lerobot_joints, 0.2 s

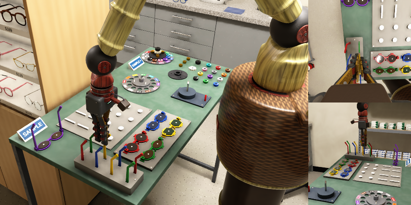R joints -20 43 3 106 -6 25 50, 589 187 115, 5 -3 -100, -42 -91 0, 3. Torso joints 414. Base. Camera 378 920 754, 6 -83 -55, -100 -9 3
{"j1.pos": -19.6, "j2.pos": 42.7, "j3.pos": 3.2, "j4.pos": 106.4, "j5.pos": -5.9, "j6.pos": 25.1, "j7.pos": 49.8, "grip.pos": 2, "t1.pos": 413.8, "forward.pos": 0.0, "left.pos": 0.0, "turn_left.pos": 0.0}

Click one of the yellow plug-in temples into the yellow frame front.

{"j1.pos": -18.8, "j2.pos": 38.0, "j3.pos": 2.8, "j4.pos": 109.2, "j5.pos": -5.3, "j6.pos": 27.6, "j7.pos": 48.3, "grip.pos": 0, "t1.pos": 413.8, "forward.pos": 0.0, "left.pos": 0.0, "turn_left.pos": 0.0}
